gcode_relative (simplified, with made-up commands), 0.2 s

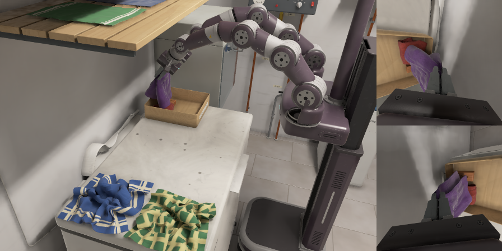R 715 -55 217, 59 12 -80, -80 -3 -59, 8. L 712 74 217, 59 -13 -79, 80 2 60, 8. Base. Camera 138 1289 812, 28 -79 -54, -94 -34 2

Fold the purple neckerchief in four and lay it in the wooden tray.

T1 G91 G1 X0.0 Y0.0 Z0.0 A0.0 B0.0 C0.0 S5.4
T2 G91 G1 X0.0 Y0.0 Z0.0 A0.0 B0.0 C0.0 S4.7
